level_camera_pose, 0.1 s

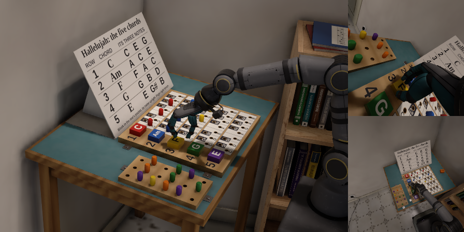R 85 847 1279, -1 100 0, -99 -1 13, 26, tips 12 20 104, 20 58 105, 6 58 105. Base. Camera 918, 4 52 85, 100 -7 0
R521712570499600500401499513026t500500500i500500500m500500500 B500500500

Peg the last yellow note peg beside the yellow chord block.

R513712553499600500400499498025
